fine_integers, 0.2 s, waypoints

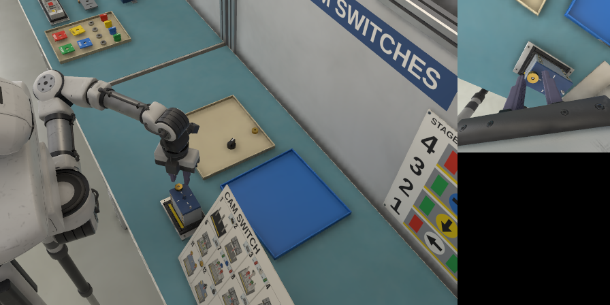R 527 94 124, 0 0 -100, 80 -60 0, 29. Base. Camera 402 -658 1153, 22 60 -77, 94 -34 0
52734,9416,12413,-28079,-14079,40,2939,0,0,0

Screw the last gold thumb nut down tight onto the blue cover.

56637,11811,13489,-25832,-17870,35,2939,1,0,1
